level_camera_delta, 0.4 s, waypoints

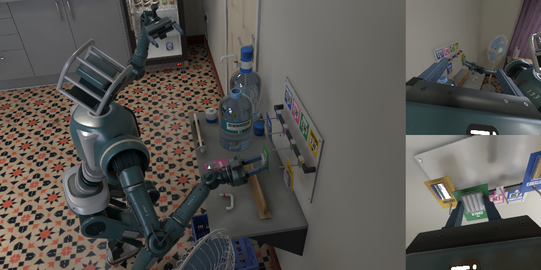R 171 1048 1057, 95 -29 12, -13 -1 99, 45. L -182 744 1514, 48 7 -88, -86 22 -45, 110. Base. Camera 1264, -3 65 76, 100 5 0

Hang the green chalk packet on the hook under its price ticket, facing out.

R518502503500499500498 L500500500
